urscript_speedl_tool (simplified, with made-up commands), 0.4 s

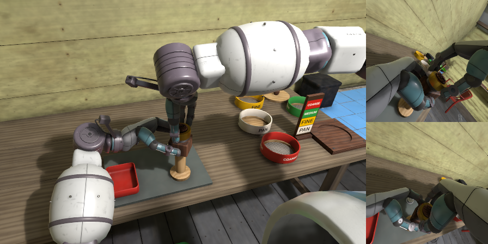R -2 426 576, -1 100 0, 27 1 96, 63, tips 21 16 154, 30 100 155, 6 100 154. L -5 484 576, 92 26 -29, -30 -1 -95, 52, tips 21 -22 153, 30 -93 155, 6 -94 154. Base. Camera 622, 1 58 82, 100 -1 0

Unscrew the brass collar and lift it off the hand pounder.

right: speedl(in_tool([-0.002, 0.006, 0.002, 0.02, 0.00, 1.86]), a=5)
right: rq_move(130)
right: set_thumb([0.000, 0.010, 0.000])
right: set_index([0.000, -0.009, 0.000])
right: set_middle([0.000, -0.011, -0.001])
left: speedl(in_tool([0.000, 0.000, 0.000, 0.00, 0.00, 0.00]), a=5)
left: rq_move(175)
left: set_thumb([0.000, 0.000, 0.000])
left: set_index([0.000, 0.000, 0.000])
left: set_middle([0.000, 0.000, 0.000])
set_base([0.000, 0.000, 0.000])
